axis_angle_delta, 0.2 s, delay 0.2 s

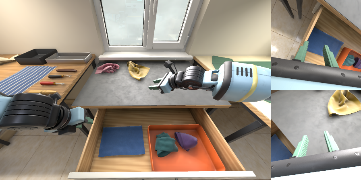R 643 -104 278, 55 57 -61, 79 -58 18, 44. L 428 219 237, 34 -10 -94, 26 -95 19, 41. Base. Head 0 43. Camera 241 0 610, 73 0 -68, 0 -100 0

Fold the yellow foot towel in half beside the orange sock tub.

right position: 7.4 0.9 -3.2; rotation: 0.83 -0.05 -0.56 13.7; gripper: 4.1
base: 0.0 0.0 0.0
